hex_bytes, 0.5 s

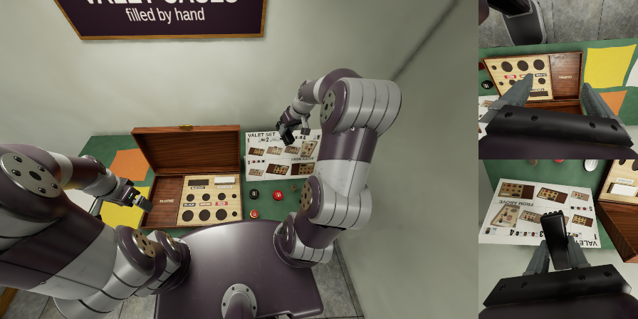R 209 508 511, -7 97 22, -94 0 -33, 37. L -361 543 189, -1 100 1, -98 -1 21, 94. Base. Head -8 55. Camera 1669, 0 82 57, 100 0 0

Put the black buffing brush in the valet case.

81181B7EB8057FA7FFAB281F80C80180080080000040CC1D6E0800800
